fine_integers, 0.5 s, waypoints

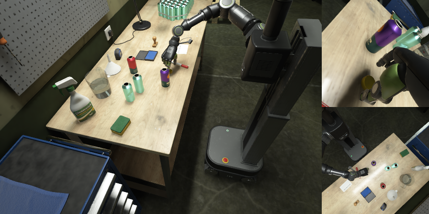R 528 -71 927, 1 -1 -100, 32 95 -1, 45, tips 17 9 114, 17 91 111, 7 50 71, -12 46 63, -26 44 58. Camera 260 869 1661, 24 -61 -75, -96 -28 -8
52835,-7066,92703,5050,30899,-121,4536,1656,889,11375,1692,9117,11132,658,4975,7062,-1179,4630,6319,-2606,4377,5763

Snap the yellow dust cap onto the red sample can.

51708,-6269,93563,3726,26227,-1011,4571,1677,949,11372,1662,9136,11137,659,4982,7006,-1177,4630,6330,-2602,4380,5739
